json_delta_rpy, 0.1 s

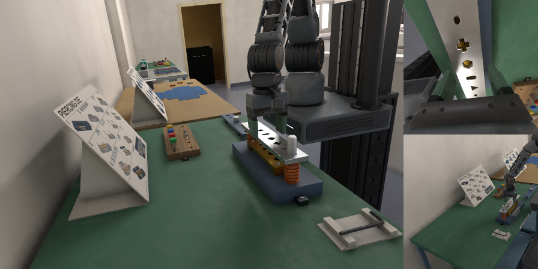R 317 252 122, 0 0 -100, 100 1 0, 66. Base. Camera 592 870 371, -14 -93 -34, -98 19 -11

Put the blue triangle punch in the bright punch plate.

{"arm": {"position": {"x": 11.8, "y": -14.3, "z": 5.9}, "grip": 0.36}}
